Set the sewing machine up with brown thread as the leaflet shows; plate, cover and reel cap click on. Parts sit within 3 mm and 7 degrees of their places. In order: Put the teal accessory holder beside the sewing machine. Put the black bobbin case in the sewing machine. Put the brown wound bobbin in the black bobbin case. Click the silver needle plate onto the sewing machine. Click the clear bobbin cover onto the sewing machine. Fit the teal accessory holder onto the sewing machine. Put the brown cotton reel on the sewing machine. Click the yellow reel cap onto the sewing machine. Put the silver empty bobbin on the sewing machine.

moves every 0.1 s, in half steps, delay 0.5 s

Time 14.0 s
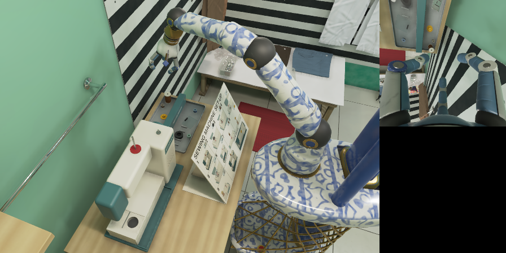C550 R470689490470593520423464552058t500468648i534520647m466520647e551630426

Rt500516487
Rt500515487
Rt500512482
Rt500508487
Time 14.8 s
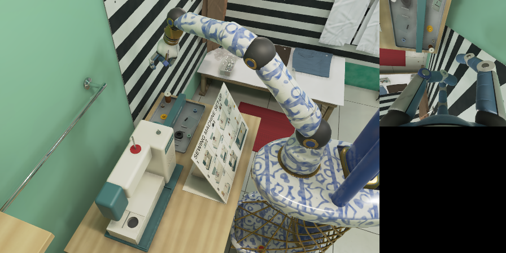C550 R470689490470593520423464552052t500524611i533519647m467519647e551630426

Rt500408526i531518498m469518498
Rt500429504i522512496m478513496
Rt500461494
Ri504502499
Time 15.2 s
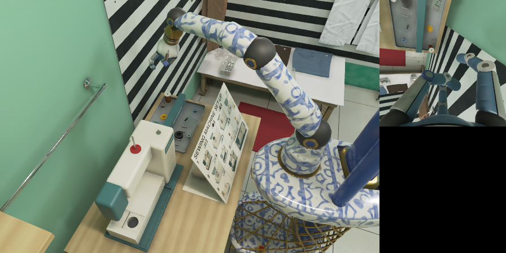C550 R470689490470593520423464552056t500517623i539523649m461523649e551630426

Rt500495498
R500502500t500503499i497499500m502498500
R502514499503498501500t500509500i492496500m508495500
R504530500503496503500t500512500i490495500m511494500
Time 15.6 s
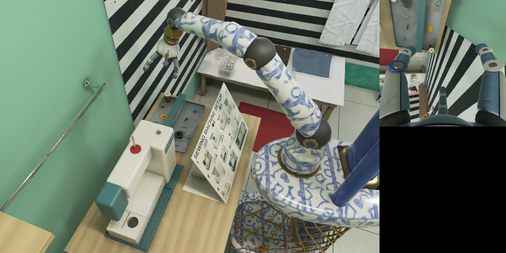C550 R470689490470593520423464552142t500423649i570540647m430540647e551630426

R509552501506494504500t500511500i491495500m510494500
R511572502508492503500i491495500m510494500
R513582499510490505500t500505500i491494500m510494500
R513582499508490505500t500504500i491494500m510494500
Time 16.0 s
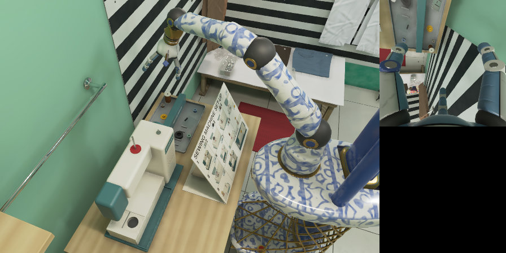C550 R470690490470593520422464552139t500423647i567539647m433539647e552630425

R513582501508492505500t500506500i491495500m510494500
R511584502508492505500t500507500i491495500m510494500
R511584500508490505500t500508500i490495500m504498500
R513582499507490502500t500508500i496498500m504498500
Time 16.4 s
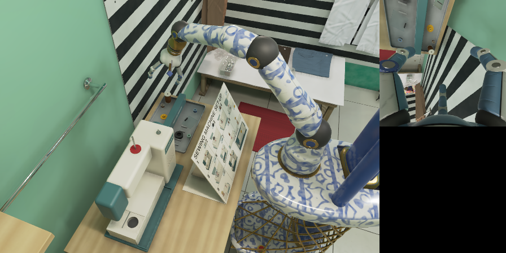C550 R472704490466591523421459545112t500434647i555532647m446531647e553628424

R511582502504490499500t500509500i496498500m503498500
R509580501498490494500t500509500i497498500
R507576502491490486500t500500499i494496499m506497499
R503566501484490480500t500512498i480488495m520489496
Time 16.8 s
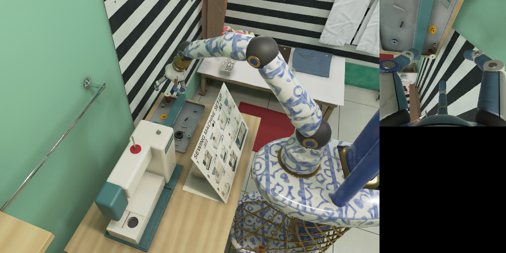C550 R474722491461588526420454537090t500443647i544526647m457525647e553629427

R499552503481492477500t500504499i496498499m504498499
R499538503480494476500t500501500i505503501m495503501
R501524502485496482500
R500514500491498488500
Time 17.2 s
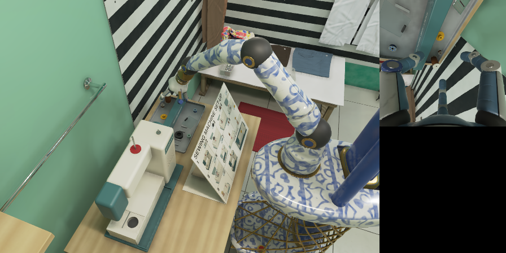C550 R476739491464590523415458532077t500452647i540523647m460523647e549636433

hold
R500500500499500498500
hold
R501500502
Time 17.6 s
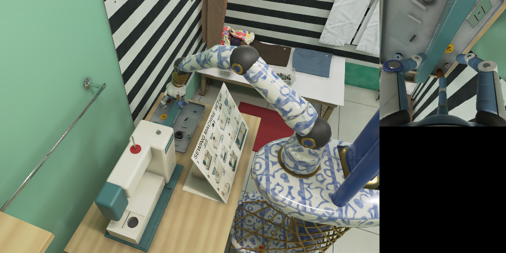C550 R476748491478597509408476532072t500455646i537522647m463521646e543647439

R501502502
R501510504498500501500
R503522507498498501500
R502538506
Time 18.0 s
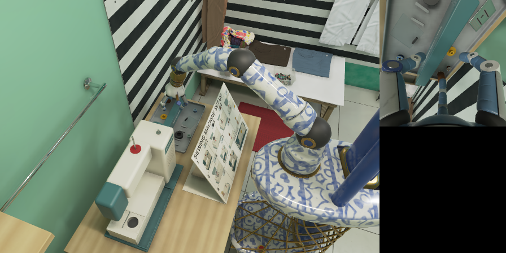C550 R477749491480598507408479532075t500454646i539523647m461523647e542649439

R501546502
R500538500
R500524500
R500512500
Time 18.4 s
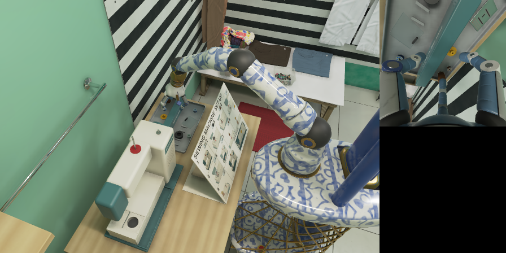C550 R477751492480598507407479532075t500454646i539523647m461523647e542651441

hold
hold
hold
Rt500505500i495497500m505497500
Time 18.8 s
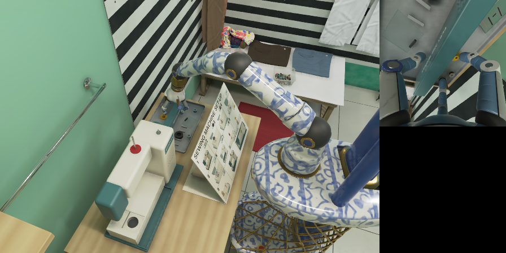C550 R477759492480598506407479531075t500454646i539523647m461523647e541655442

Rt500511500i490494500m510494500
Rt500512500i490494500m510494500
Rt500512500i489494500m511494500
Rt500505500i497498499m503498499
Rt500503499i494497498m506497498
Rt500509497i488493495m512493495
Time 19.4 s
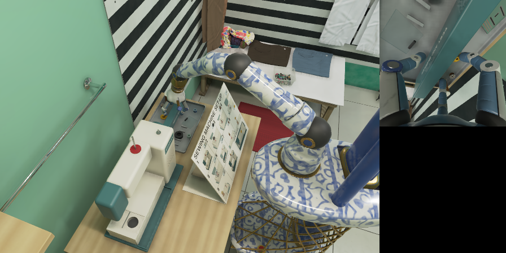C550 R477759492480598506407479531070t500457646i537521647m463521647e541655442

Rt500515495i481488492m519489492
Rt500515495
Rt500518494i487489494m513489494
Rt500520493i492491496m507490496
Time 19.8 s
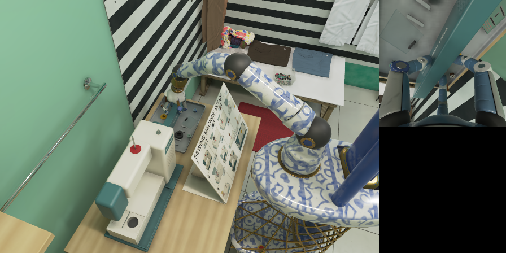C550 R477759492480598506407479531049t500467647i527516647m473516646e541655442

Ri494491497m505490497
Rt500519494i495490497m504490497
R502494499
R502486499i496489496m504488497
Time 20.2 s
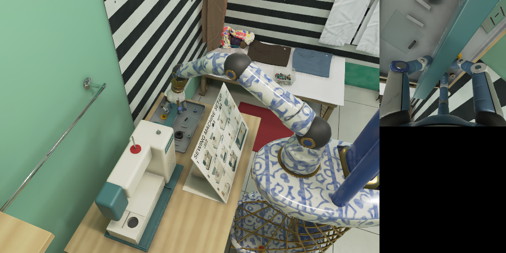C550 R477759492480598506407479531031t500467646i514513642m486513642e541655442

R500474500
R500460500501500502500
R503432497501500504500t500519493i497488496m504488496
R507400491502500506500
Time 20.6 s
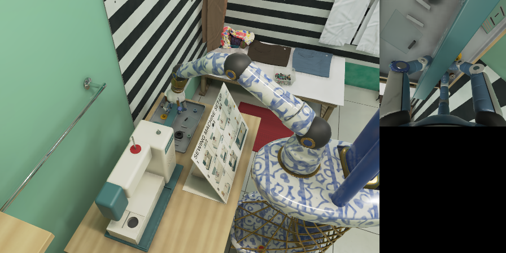C550 R477759492480598506407479531030t500468646i513513643m487513643e541655442

R516384479501502504500i497488496m503487496
R528384466501502504500
R537388452
R545392444i498488496m502487496
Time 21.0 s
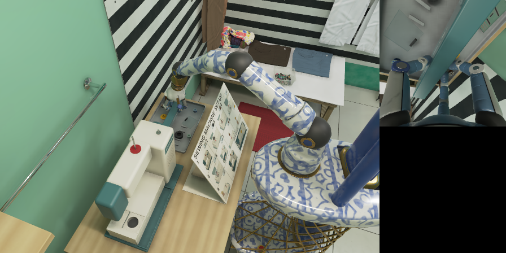C550 R477753492479598507408478531030t500467647i513512643m487512643e543649441

R549398438498500501500
R549400437
R548404430i499488497m501488497
R542408420499500498500
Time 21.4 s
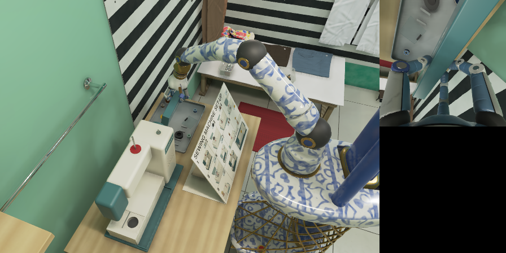C550 R481730487475597509409474532030t500467647i513512643m487512643e553632432

R532418409
R521428398500502500500
R511440389t500521492i500488497m500488497
R503450383500500500500
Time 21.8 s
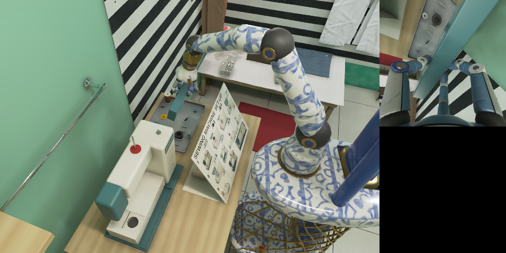C550 R491708474474596509409472532030t500466647i513511643m486511643e568617419

R492462379500500500500
R483470378
R478478376500502500500i501488498m499487498
R473484378501502502500
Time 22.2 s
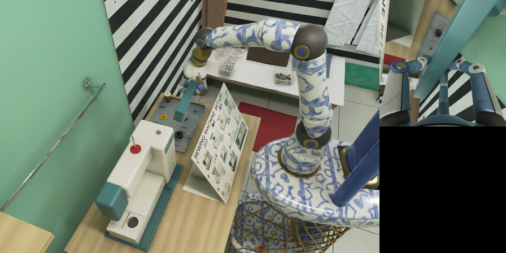C550 R497692454473596510410471532030t500466647i514511643m486511643e583609407

R470490377501500502500
R468496377501500502500
R464502377501500502500
R463506379
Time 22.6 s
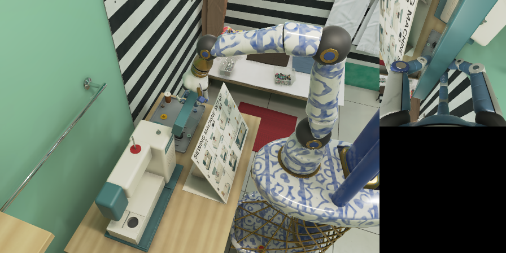C550 R496684429472596510410471533030t500466647i514511643m486511643e590607401

R465510379
R465516381499500503500
R464528383
R466540387499500498500
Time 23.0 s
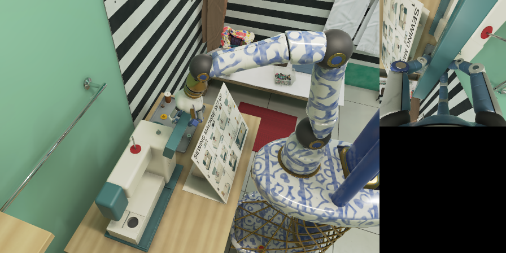C550 R489683402471595512411469533030t500466647i514511643m486511643e585608398

R468558394499500496500
R471576408496500495500
R480594431495500491500
R487610456494500489500
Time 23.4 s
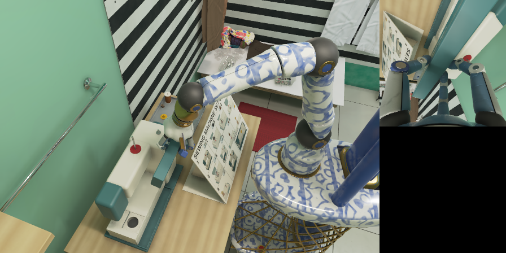C550 R482686377471595512411469534030t500466647i514511643m486511643e574612392

R491620478493500488500
R496624491493500488500
R498626494492500486500
R499626496494500485500
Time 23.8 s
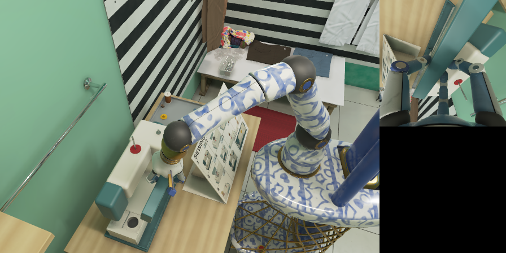C550 R475699355475596510410473535030t500466647i514511643m486511643e560620383

R498622501494500485500
R500610504493500488500
R501588508495500491500
R500560506496500495500
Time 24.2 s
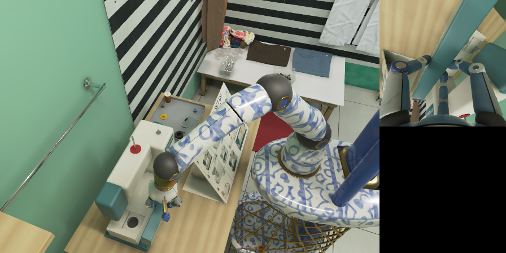C550 R474725350484599507408483536030t500466647i514511643m486511643e547631379

R501532504497500497500
R503512501
hold
hold
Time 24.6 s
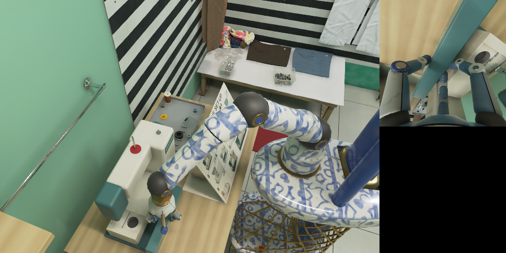C550 R474750349495600503407494537030t500466647i514511643m486511643e536644378

hold
hold
hold
R499498503
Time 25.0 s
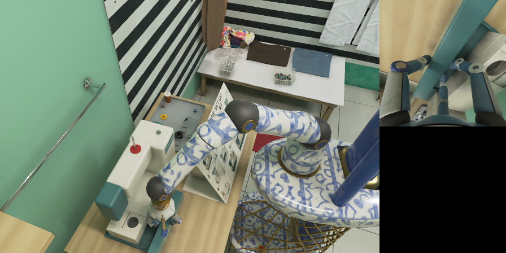C550 R474756350497600501407496537030t500466647i514511643m486511643e535646379

hold
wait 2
R503498501499500498500
R503502503499498496500
R503504503499498496500t500522491i502488498m498488498
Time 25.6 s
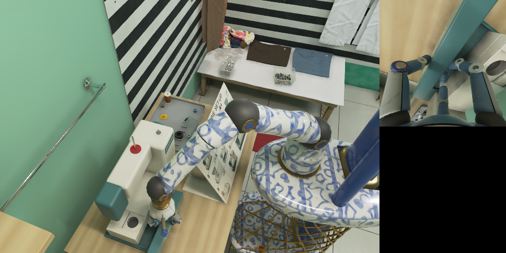C550 R474756350497600501407496537030t500466647i514511643m486511643e535646379

R504504505499498496500
R504504505499498496500
R504506505499498496500
R504506505498498494500
R504504505498496494500
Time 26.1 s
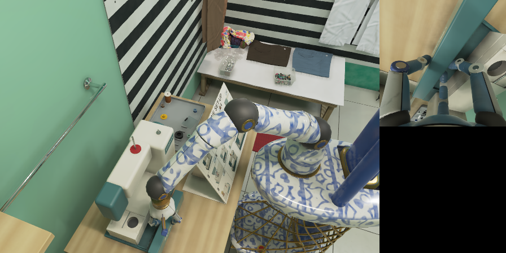C550 R474757350498600501407498536030t500466647i514511643m486511643e534647380

R501504504
R500506500
R500506500
R500506500
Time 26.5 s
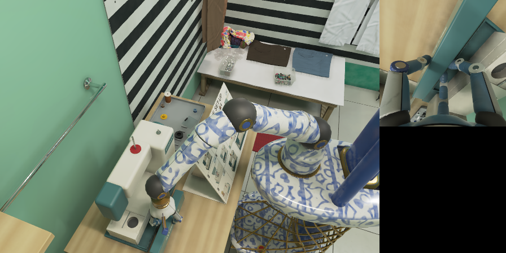C550 R475758351502600500406502534030t500466647i514511643m486511643e533648381

R501508502
R502508499
R502506499
R500506500
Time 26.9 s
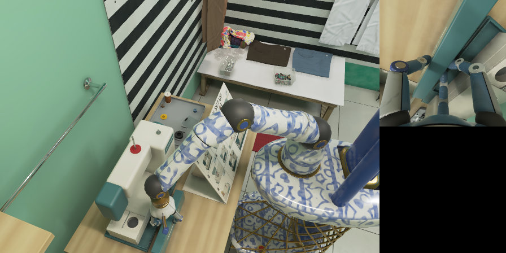C550 R475760352503600499406503533030t500466647i514511643m486511643e532649381

R500508500
R500498500
hold
hold
